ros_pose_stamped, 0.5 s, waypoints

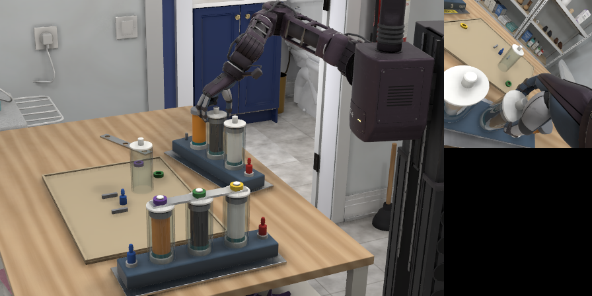R 464 -148 161, 0 0 -100, 98 18 0, 51, tips 9 7 104, 21 71 105, 6 71 105, -8 34 54, -18 33 48. Base. Camera 755 1713 847, -15 -91 -38, -99 16 1
pose: {position: {x: 0.4642, y: -0.1481, z: 0.1607}, orientation: {x: -0.639, y: -0.769, z: 0.000, w: 0.000}}
gripper: {position: 0.0509}
thumb: {thumb_x: 0.0090, thumb_y: 0.0075, thumb_z: 0.1043}
index: {index_x: 0.0209, index_y: 0.0708, index_z: 0.1052}
middle: {middle_x: 0.0058, middle_y: 0.0712, middle_z: 0.1047}
ring: {ring_x: -0.0080, ring_y: 0.0337, ring_z: 0.0537}
little: {little_x: -0.0180, little_y: 0.0331, little_z: 0.0482}
base: {forward: 0.0000, left: 0.0000, turn_left: 0.000}

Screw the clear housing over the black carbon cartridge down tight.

pose: {position: {x: 0.4643, y: -0.1482, z: 0.1605}, orientation: {x: -0.738, y: -0.675, z: -0.001, w: 0.001}}
gripper: {position: 0.0353}
thumb: {thumb_x: 0.0183, thumb_y: 0.0327, thumb_z: 0.1002}
index: {index_x: 0.0188, index_y: 0.0564, index_z: 0.1038}
middle: {middle_x: 0.0048, middle_y: 0.0578, middle_z: 0.1027}
ring: {ring_x: -0.0080, ring_y: 0.0336, ring_z: 0.0510}
little: {little_x: -0.0174, little_y: 0.0331, little_z: 0.0449}
base: {forward: 0.0001, left: -0.0001, turn_left: 0.000}
